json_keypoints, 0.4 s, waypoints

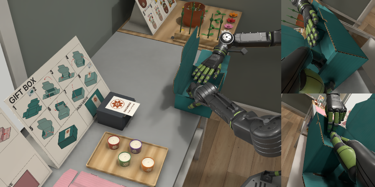R 515 -106 5, -2 44 -90, 27 87 42, 25, tips 50 106 74, 27 140 101, 4 150 106, -17 145 98, -40 123 85. L 547 98 42, 43 -8 -90, 0 100 -9, 15, tips 13 -34 123, 23 -64 125, 5 -63 125, -10 -43 56, -22 -42 51. Base. Camera 363 1099 948, 29 -70 -65, -92 -39 1
{"right": {"points": [517.0, -158.7, 112.8, 509.0, -125.3, -4.3, 521.3, -86.7, 14.4], "thumb": [49.8, 105.5, 73.9], "index": [26.7, 140.2, 101.0], "middle": [4.3, 150.0, 106.4], "ring": [-17.4, 145.1, 97.6], "little": [-39.8, 123.5, 84.5]}, "left": {"points": [495.3, 107.7, 149.8, 546.6, 115.1, 40.2, 546.5, 80.3, 43.4], "thumb": [13.4, -33.8, 123.1], "index": [22.8, -64.5, 124.6], "middle": [5.2, -63.1, 124.5], "ring": [-9.8, -42.7, 56.1], "little": [-21.7, -42.0, 51.1]}, "base": [0.0, 0.0, 0.000]}

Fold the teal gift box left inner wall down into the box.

{"right": {"points": [514.2, -159.6, 101.3, 504.3, -127.4, -16.1, 517.0, -87.6, 2.6], "thumb": [51.5, 104.5, 75.0], "index": [27.2, 143.2, 97.2], "middle": [4.3, 153.1, 102.2], "ring": [-18.1, 145.1, 97.3], "little": [-39.9, 123.3, 85.7]}, "left": {"points": [494.8, 98.6, 132.0, 545.4, 110.0, 23.3, 545.5, 89.0, 23.2], "thumb": [16.7, -51.6, 116.6], "index": [22.6, -59.0, 122.4], "middle": [6.2, -55.3, 121.1], "ring": [-9.9, -42.9, 55.8], "little": [-21.4, -41.7, 51.3]}, "base": [0.0, -0.1, 0.000]}
